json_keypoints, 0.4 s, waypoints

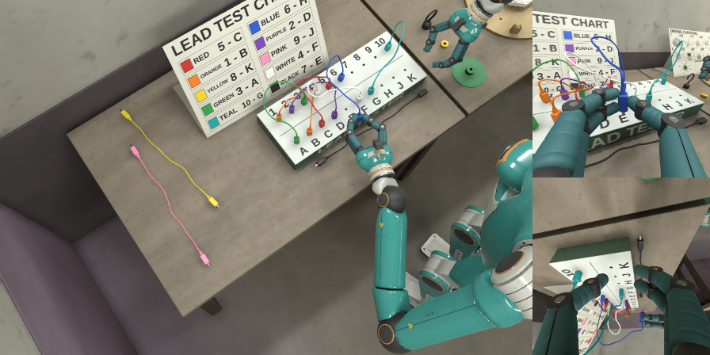R 468 -227 118, 20 47 -86, -92 39 0, 35, tips 0 -27 145, 12 26 147, -12 25 146. L 508 60 128, 80 -58 -15, -59 -81 0, 9, tips 0 16 145, 12 -10 146, -12 -9 147. Base. Camera 327 643 1351, 21 -24 -95, -77 -64 0
{"right": {"points": [443.6, -284.1, 220.9, 493.5, -238.1, 118.2, 442.7, -216.4, 118.1], "thumb": [0.0, -26.8, 145.4], "index": [11.5, 25.6, 146.7], "middle": [-11.5, 25.5, 146.3]}, "left": {"points": [412.2, 129.3, 145.9, 499.8, 48.2, 127.5, 516.6, 71.4, 127.7], "thumb": [0.0, 16.0, 145.4], "index": [11.5, -10.3, 146.0], "middle": [-11.5, -9.2, 146.6]}, "base": [0.0, 0.0, 0.000]}

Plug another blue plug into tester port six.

{"right": {"points": [443.5, -284.4, 220.4, 493.5, -238.5, 117.6, 442.3, -216.6, 117.6], "middle": [-11.5, 25.6, 146.2]}, "left": {"points": [377.9, -11.8, 128.8, 487.3, -60.5, 115.5, 493.9, -41.7, 116.7], "thumb": [0.0, 5.3, 141.5], "index": [11.5, -1.7, 142.4], "middle": [-11.5, -2.2, 143.6]}}
